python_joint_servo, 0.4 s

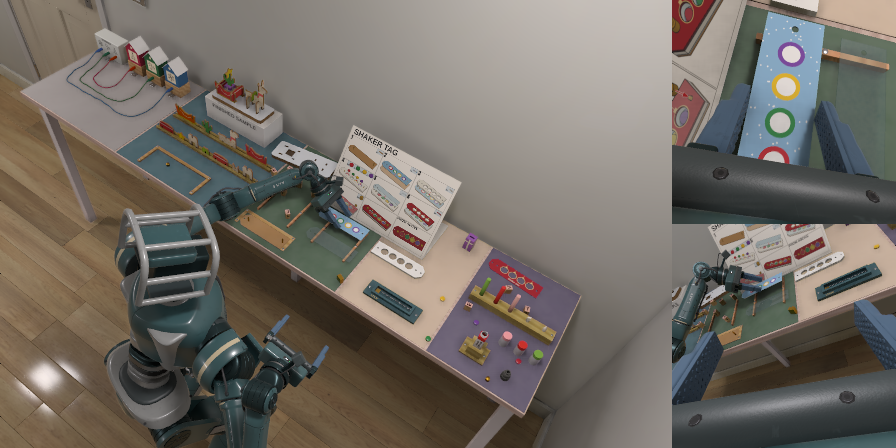R joints 122 124 -41 137 -45 77 27, 200 -326 302, 88 37 -29, 29 -92 -27, 110. L joints 77 12 -45 45 -94 78 -52, 667 40 50, 19 -70 -69, -97 -26 -1, 55. Torso joints 247. Base. Camera -228 -802 1518, 45 44 -77, 76 -64 8
right.servo_j([2.123, 2.158, -0.711, 2.391, -0.784, 1.337, 0.479])
right.gripper.move(0.110)
left.servo_j([1.343, 0.201, -0.786, 0.779, -1.646, 1.368, -0.911])
left.gripper.move(0.055)
torso.move(0.247)
base.move(0.000, 0.000, 0.000)

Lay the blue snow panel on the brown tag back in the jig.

left.servo_j([1.196, 0.480, -0.728, 1.205, -1.576, 1.437, -0.774])
left.gripper.move(0.054)
